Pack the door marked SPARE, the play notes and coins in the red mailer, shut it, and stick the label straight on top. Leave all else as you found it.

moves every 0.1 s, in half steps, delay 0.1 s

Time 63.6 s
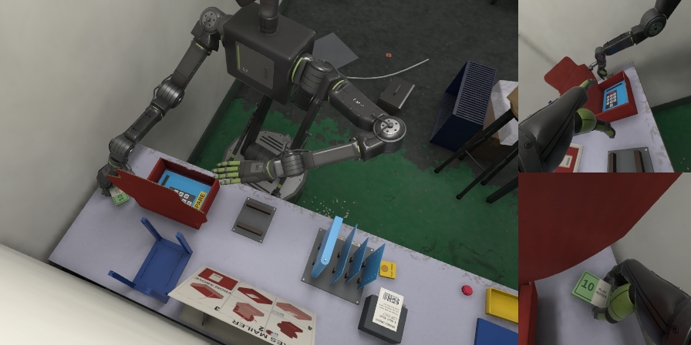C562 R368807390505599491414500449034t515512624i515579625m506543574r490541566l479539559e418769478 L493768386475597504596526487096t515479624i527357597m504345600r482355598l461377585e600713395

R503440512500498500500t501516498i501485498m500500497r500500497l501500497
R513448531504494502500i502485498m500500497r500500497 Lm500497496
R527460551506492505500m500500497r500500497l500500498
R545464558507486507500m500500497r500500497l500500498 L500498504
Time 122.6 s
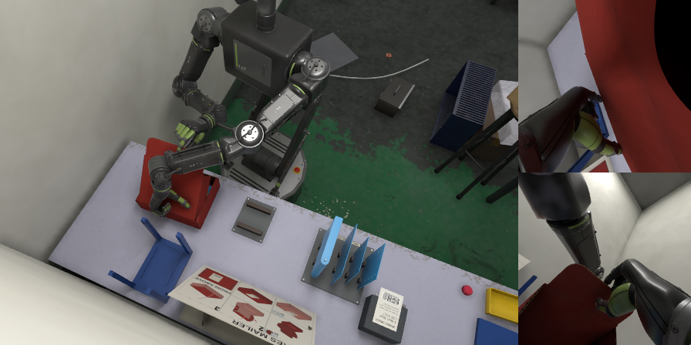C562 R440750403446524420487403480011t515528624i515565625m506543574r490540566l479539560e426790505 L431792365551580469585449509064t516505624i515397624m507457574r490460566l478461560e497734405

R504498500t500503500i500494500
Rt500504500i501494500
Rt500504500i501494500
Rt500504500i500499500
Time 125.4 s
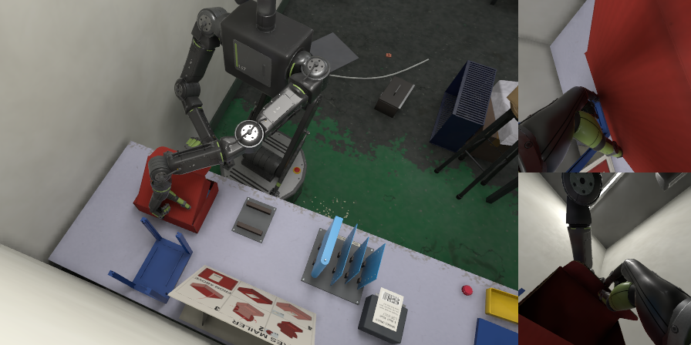C562 R441772406447467422518406528000t516545622i517556625m507545563r490543556l478542551e429791503 L431791363551580469586450512069t515509624i513395623m507457574r490460566l478461560e497733405

R497510492502504500500
R497516486 Li508511503
R496518482502504500500 Li507512503
R494518481 Li507512503
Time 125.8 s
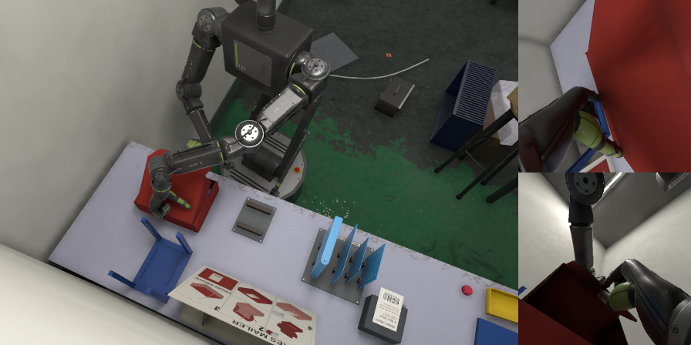C562 R441773405446466423519406528000t516544622i516556625m507545563r490543556l478542551e430791502 L431791364551580469586450512068t515509624i516397624m507457574r490460566l478461560e497733405

R492516481 Li506513503
R492516481 Li506514504
hold
hold
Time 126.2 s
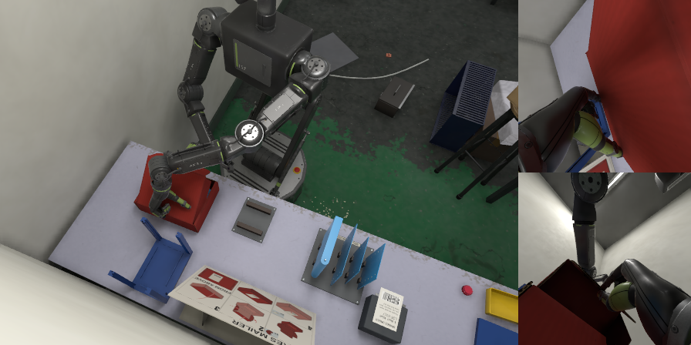C562 R441776403446464424520407530000t516543622i516558626m507545563r490543556l478542551e433791498 L431791364551580469586450512068t515510624i516397624m507457574r490460566l478461560e497733405

Rt503527485i507465481
Li506514503
R495508491511502495500t502521490i505473488
R494502497521502488500t500507497i501490497 L507502511504504500500
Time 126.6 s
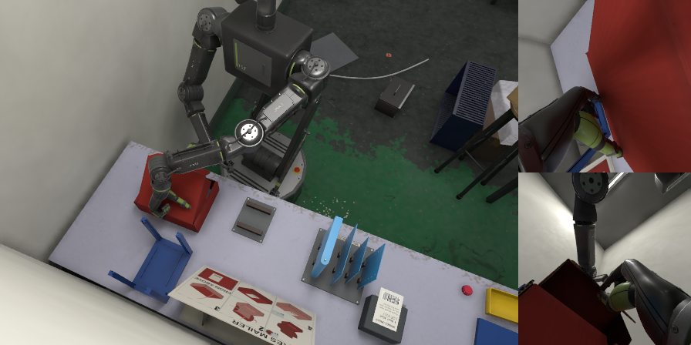C562 R441776403446464424520407530000t517543622i516558625m507545563r490543556l478542551e433791498 L431791364551580469586450512067t515510624i516398625m507457574r490460566l478461560e497733406

R494498503530502481500t500499500i500501500 L507502511504502502500
R496500504532502481500t500498500i500502500 Li505513503e511496491
R498506500528500483500t500496500i500502499
R498508498526500482500t499481500i500511498m500500502r500498504l501498503 L505500507502502500500
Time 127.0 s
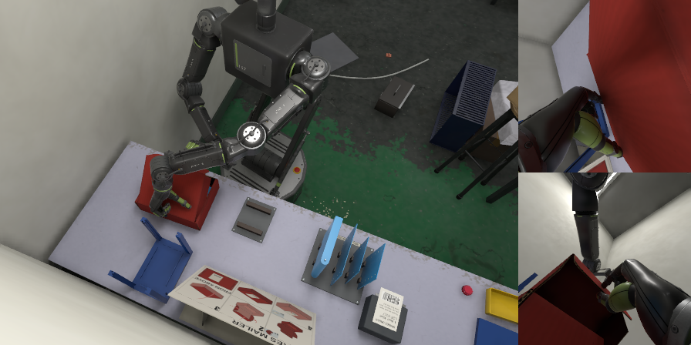C562 R440776403442484420509401513001t517539623i515566627m507545563r490543556l478542551e431793505 L431792364550581470587452512064t515510624i518404626m507457574r490460566l478461560e499733404

R498508498526500482500t498475500i500513498m500499507l500499503
R498508498526500482500t498481501i501510498m500500506r500498506l500499504
R500506500528502481500t499493501i501504499m500500506l500499502 Li502505501
R500504500530502481500t500501500i501498499m500500505r500500504l500500502e502504516
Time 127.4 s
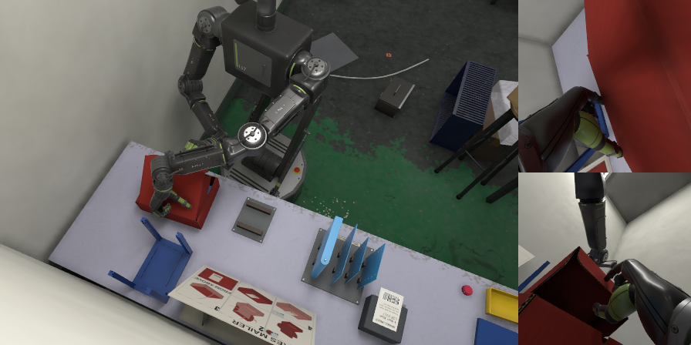C562 R440779403442506419496400495033t515516624i515584624m507544569r490541561l478541555e431794510 L431792364549582470587452512063t515510624i519406627m507457574r490460566l478461560e500733403

R500504500530500481500t500502500i500494500r500500502l501498503 L506500505i501505501
R500506500530500479500i501491500r500500502 L506500505500500500500
R502506500528500479500i501489501r500500502l501499503 Li500505501
R504504500528500481500i501489501r500500502 L506502505i500505501
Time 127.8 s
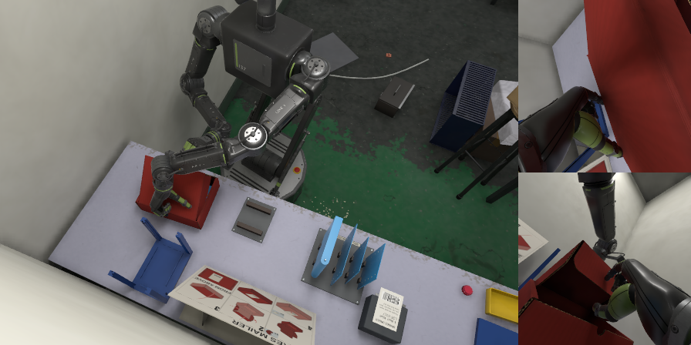C562 R440780403445532423481405475031t515518624i515583624m507544574r490540565l479538558e432795514 L431792365549582470587453513063t515510624i518406627m507457574r490460566l478461560e500733403

R504506502528500483500i501491500 L506502505502500500500i500505501
R506504503526500482500i500494500 L506502503502500502500i500504500
R506504503524500484500 L506502503500500502500i500503500
R504502502515500491500i500499501 Li500502500
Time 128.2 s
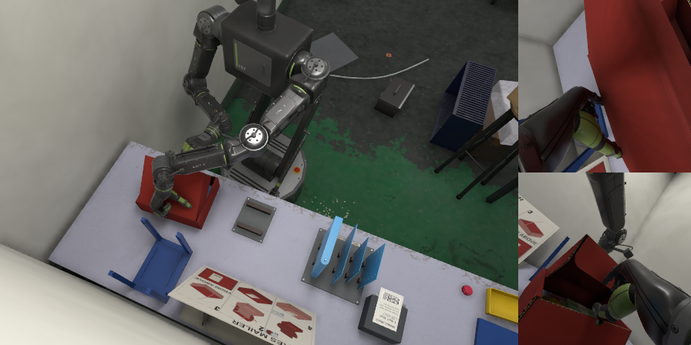C562 R441782404451553431469415457025t515518624i515573625m507544574r490541566l479539560e435796515 L431792365548583471588454513063t515510624i516407627m507457574r490460566l478461560e501734402

hold
Ri500503501
Ri500504500
Ri500505500 Lt502499500
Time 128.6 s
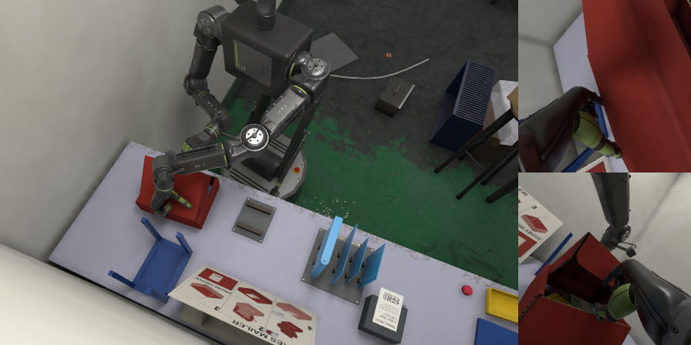C562 R441783405452557433467418454025t515518624i516571625m507544574r490541566l479539560e436797514 L431792365548583470588454513063t514510623i516407627m507457574r490460566l478461560e501734402

Ri500505500
Ri499505501 Lt503499500i500502500
Ri499505501
Lt504498501i500502501
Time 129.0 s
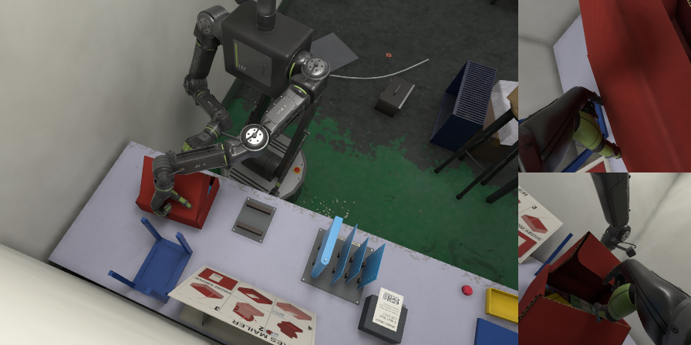C562 R441783405452557433467418454026t515518624i515575625m507544574r490541566l479539560e436797514 L431792365548582470588454513063t513510623i515407626m507457574r490460566l478461560e501734402

hold
Ri500503500 Lt505497501
Lt506496501
Li501501500
Ri500503500 Li501500500
Lt506497501i500499500
Li500498500
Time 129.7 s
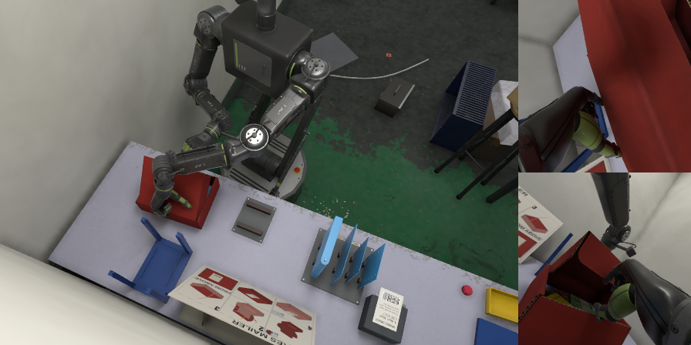C562 R441783405452557433467418454027t515518624i515576626m507544574r490541566l479539560e436797514 L432792365548582470587453513062t514509623i515407627m507457574r490460566l478461560e501734402

Lt507497501
Ri500504500 Li501499499
Li501498499
R504498504 Lt508497501i501496499
R508496517 Li500496499
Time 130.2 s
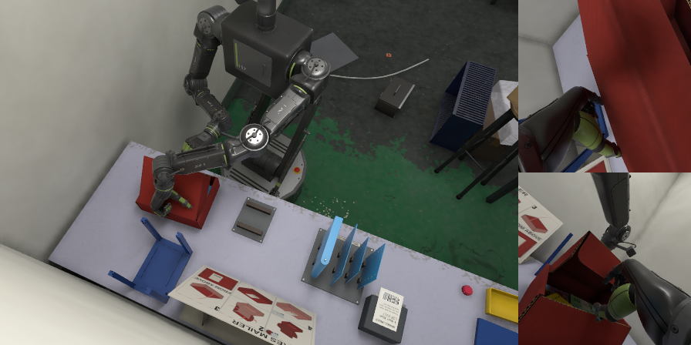C562 R441783405452557433467418454027t515518624i515576625m507544574r490541566l479539560e436797514 L432792365548582470587453512063t514508623i516405626m507457574r490460566l478461560e501734402

R512492527i500503500e497500514
R512486527 L502502504500498502500i500497500
R508480521i500501500 Li499496499
R507474515i501500500
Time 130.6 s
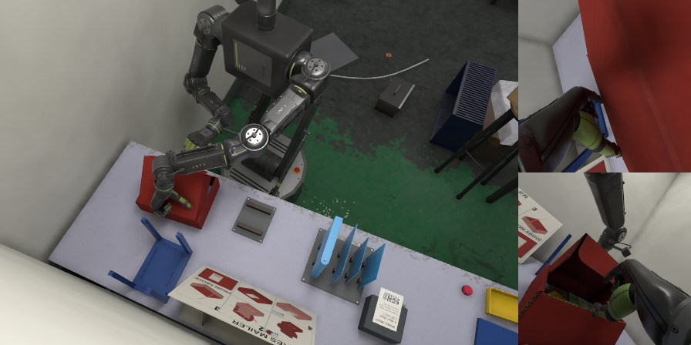C562 R443782409452557433467418454028t515518624i515579625m507544574r490541566l479539560e436797517 L432792365549582470587453513065t514508623i516400625m507457574r490460566l478461560e501734402

R505474511 Lt509497501
R504484504i500501500 Li500499500
hold
hold
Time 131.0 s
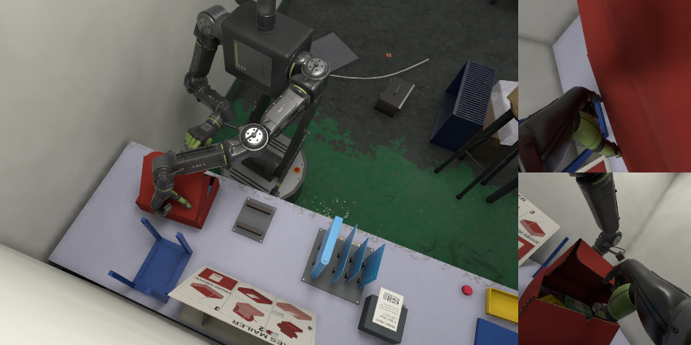C562 R444778412452557433467418454027t515518624i515576625m507544574r490541566l479539560e436797517 L432792365549582470587453513067t514509623i515397624m507457574r490460566l478461560e501734402

hold
R508500517t500492500i500511500 Lt510497500
R513504533502500498500i500513500
R515508538507496495500i501512500
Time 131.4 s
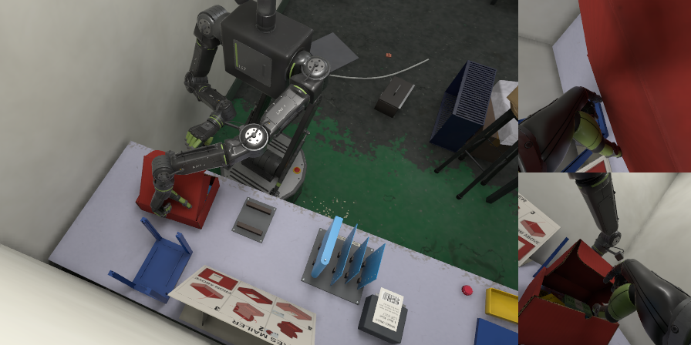C562 R445778414452557433467418453034t515514624i515582625m507544574r490541566l479539560e436797518 L432792364549582470587453513067t515509623i515397625m507457574r490460566l478461560e501734402

R513508535511494493500e490496525
R511508531513494493500i500501500 L501504506500492504500
R510508525513494493500i499495500 L503504506499486506500
R507504515509496495500i499494500 L505504509499486506500t504499501
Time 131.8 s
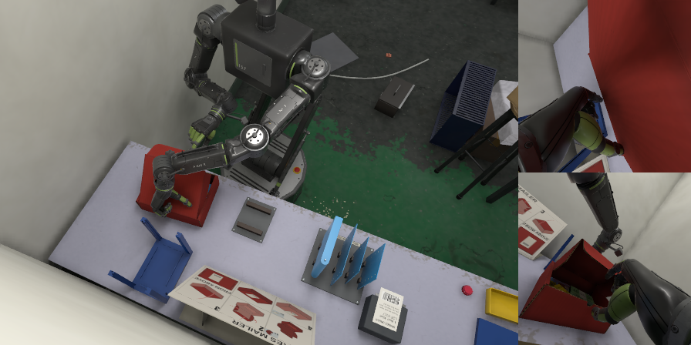C562 R447780421458565436465424446042t515510624i515589625m507544574r490541566l479539560e435797524 L432792365549583472587454516066t519507623i515397625m507457574r490460566l478461560e501734402

Ri500495500 L505504511499490506500t503498501
L505504509497494508500t501498500
L505504509497496508500
Lt502496501
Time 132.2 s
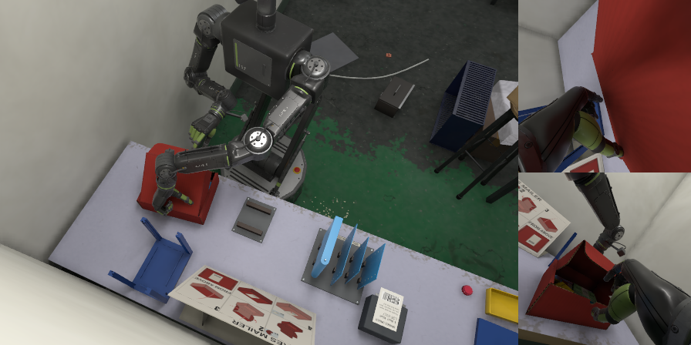C562 R448781422460567437464426443039t515510624i515584625m507544574r490541566l479539560e435797526 L432793367546585474588458521068t517509623i515397625m507457574r490460566l478461560e504735399

hold
L504502502500498502500
hold
hold
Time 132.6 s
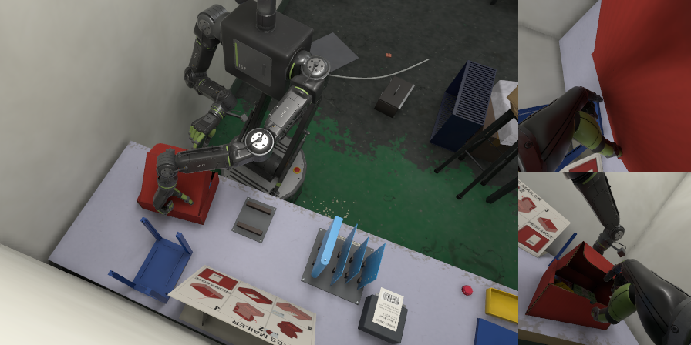C562 R448781422460567437464426443039t515510624i515583625m507544574r490541566l479539560e435797525 L432793367546585474588459522067t515508623i515397625m507457574r490460566l478461560e505735399

hold
Lt504498500
hold
Ri500501500
hold
Ri500501501
hold
Lt504498500
hold
Lt504497501
hold
Ri500501499 Lt503497501
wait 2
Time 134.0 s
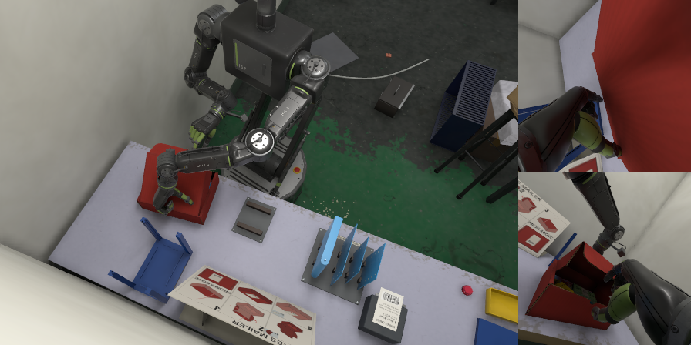C562 R448781422460567437464426444038t515510624i515583626m507544574r490541566l479539560e435797525 L432793367546585474588459522066t515508623i515397625m507457574r490460566l478461560e505735399

R502498500
Lt504498500
hold
Ri501502500
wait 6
Ri500501500
hold
hold
R506496517t500503500i500497500
R505492531498498500500t500512500i500488500 L502502500502500502500
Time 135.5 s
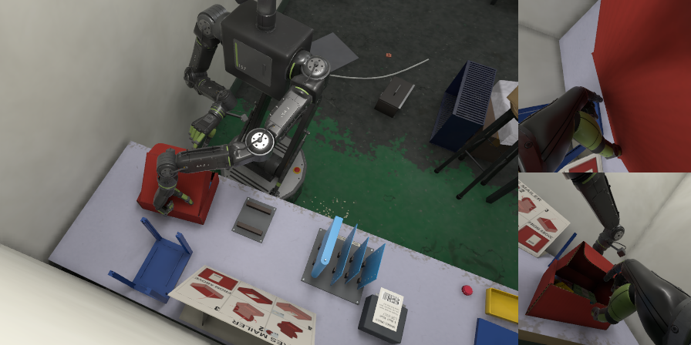C562 R448781422460567437464426444039t515510624i515584625m507544574r490541566l479539560e435797525 L433793367546585474588459522066t515507623i515397625m507457574r490460566l478461560e505735399

R488472523496496502500t500507500i499491500 L502502502512500505500
R467452505491496505500t501508499i501492499m500500499r500500499l500500499 L502500504521500508500
R451436491489496507500t500502500i500497500m500500501r500499500l500501500e445476489 L500500504525498508500
R445434483491494505500t500502500e440472480 L500502504526498506500
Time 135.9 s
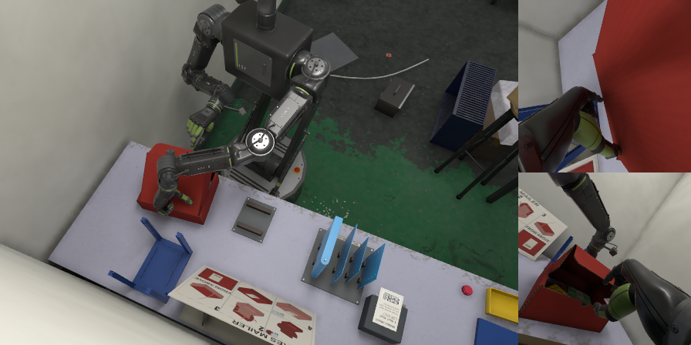C562 R445775426460564434467423446025t515519624i515574625m507544574r490541566l479539559e431795529 L433793368544588481589459519065t515507623i515397625m507457574r490460566l478461560e505736399

R448440471500496500500t500503500i500497500m500500501e450474459 L500502504516500505500
R455450462509498495500t501517496i502483496m500500497r500501498l500500498e462474436 L502500504
R464460452517500490500t500505499i500495499m500500499r500501500l500499500e471474421
R471474449521500488500t499496501i499505501m499500501e480472416
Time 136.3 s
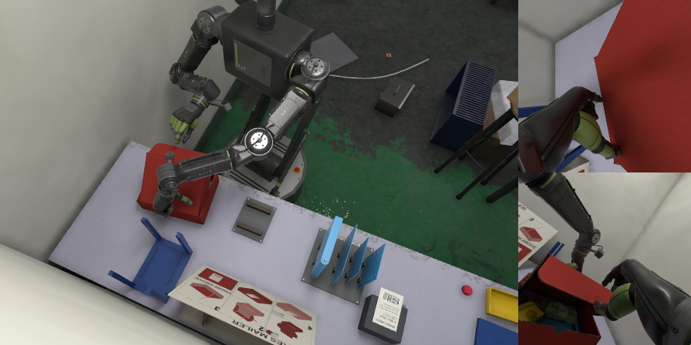C562 R434762420462563433469423445014t515526623i516566624m507544574r490540566l479540559e420789520 L432793368542590492590459514066t514507623i515397625m507457574r490460566l478461560e504736399

R480492456519500490500t499491502r500500501e490480439
R487510465513500493500m500500501e497488464
R493520471508500497500
R494526475504500498500
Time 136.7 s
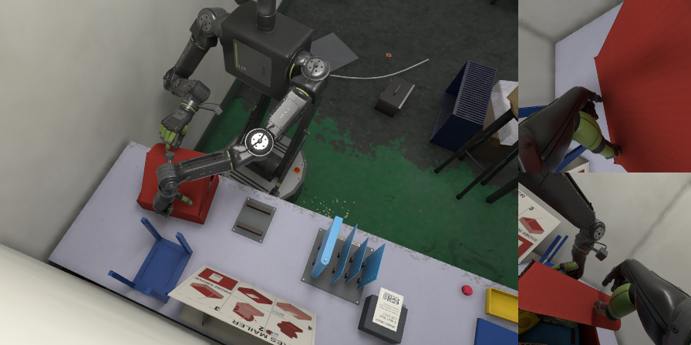C562 R429761410468575442463434435020t515522624i515571625m506544574r490540566l478539559e417785507 L432793368542590492590459514066t515507623i515397625m507457574r490460566l478461560e504736399

R496530480498500500500
R497532486494500503500
R499534494489500505500t501502500
R500534498487500507500
